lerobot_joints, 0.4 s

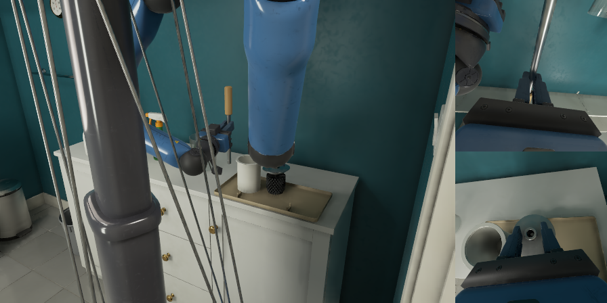R joints -54 23 62 -17 -45 -154, 488 269 129, 54 40 -74, 59 -81 0, 40. L joints -53 -44 114 -101 -90 110, 298 291 287, 82 54 17, -55 83 0, 12. Torso joints 815. Base. Camera -231 -589 604, 48 80 -37, 85 -52 -2
{"right_j1.pos": -54.1, "right_j2.pos": 22.8, "right_j3.pos": 62.0, "right_j4.pos": -17.0, "right_j5.pos": -44.8, "right_j6.pos": -154.2, "right_grip.pos": 42, "left_j1.pos": -53.2, "left_j2.pos": -44.5, "left_j3.pos": 114.1, "left_j4.pos": -100.5, "left_j5.pos": -90.4, "left_j6.pos": 110.5, "left_grip.pos": 13, "t1.pos": 815.3, "forward.pos": 0.0, "left.pos": 0.0, "turn_left.pos": 0.0}

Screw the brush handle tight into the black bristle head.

{"right_j1.pos": -55.3, "right_j2.pos": 16.7, "right_j3.pos": 82.3, "right_j4.pos": -13.9, "right_j5.pos": -61.2, "right_j6.pos": -158.4, "right_grip.pos": 53, "left_j1.pos": -52.7, "left_j2.pos": -44.4, "left_j3.pos": 114.0, "left_j4.pos": -100.7, "left_j5.pos": -89.9, "left_j6.pos": 110.5, "left_grip.pos": 0, "t1.pos": 815.3, "forward.pos": 0.0, "left.pos": 0.1, "turn_left.pos": 0.0}
